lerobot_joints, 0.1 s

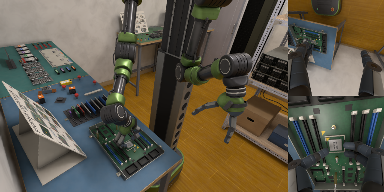R joints -41 30 45 30 -104 45, 414 144 27, -3 2 -100, 100 -9 -4, 33, tips 0 -24 129, 12 25 131, -12 26 131. L joints 56 -15 142 -6 -101 -146, 257 431 254, 18 -26 -95, 4 97 -25, 126, tips 0 75 145, 12 -74 147, -12 -74 147. Torso joints 777. Base. Camera 805 569 702, -61 -55 -57, -70 71 7
{"right_j1.pos": -40.8, "right_j2.pos": 30.2, "right_j3.pos": 44.6, "right_j4.pos": 30.2, "right_j5.pos": -104.4, "right_j6.pos": 45.3, "right_grip.pos": 26, "right_thumb_x.pos": 0.0, "right_thumb_y.pos": -24.5, "right_thumb_z.pos": 129.2, "right_index_x.pos": 11.5, "right_index_y.pos": 24.9, "right_index_z.pos": 130.9, "right_middle_x.pos": -11.5, "right_middle_y.pos": 25.9, "right_middle_z.pos": 131.3, "left_j1.pos": 56.4, "left_j2.pos": -14.5, "left_j3.pos": 142.0, "left_j4.pos": -5.5, "left_j5.pos": -100.7, "left_j6.pos": -146.1, "left_grip.pos": 100, "left_thumb_x.pos": 0.0, "left_thumb_y.pos": 75.2, "left_thumb_z.pos": 145.4, "left_index_x.pos": 11.5, "left_index_y.pos": -74.1, "left_index_z.pos": 146.5, "left_middle_x.pos": -11.5, "left_middle_y.pos": -74.1, "left_middle_z.pos": 146.5, "t1.pos": 777.3, "forward.pos": 0.0, "left.pos": 0.0, "turn_left.pos": 0.0}

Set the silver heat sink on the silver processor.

{"right_j1.pos": -40.7, "right_j2.pos": 28.6, "right_j3.pos": 50.6, "right_j4.pos": 30.8, "right_j5.pos": -108.2, "right_j6.pos": 47.5, "right_grip.pos": 25, "right_thumb_x.pos": 0.0, "right_thumb_y.pos": -24.0, "right_thumb_z.pos": 129.1, "right_index_x.pos": 11.5, "right_index_y.pos": 23.9, "right_index_z.pos": 130.9, "right_middle_x.pos": -11.5, "right_middle_y.pos": 25.4, "right_middle_z.pos": 131.3, "left_j1.pos": 56.4, "left_j2.pos": -14.5, "left_j3.pos": 142.0, "left_j4.pos": -5.5, "left_j5.pos": -100.7, "left_j6.pos": -146.1, "left_grip.pos": 100, "left_thumb_x.pos": 0.0, "left_thumb_y.pos": 75.2, "left_thumb_z.pos": 145.4, "left_index_x.pos": 11.5, "left_index_y.pos": -74.1, "left_index_z.pos": 146.5, "left_middle_x.pos": -11.5, "left_middle_y.pos": -74.1, "left_middle_z.pos": 146.5, "t1.pos": 777.3, "forward.pos": 0.0, "left.pos": -0.1, "turn_left.pos": 0.0}
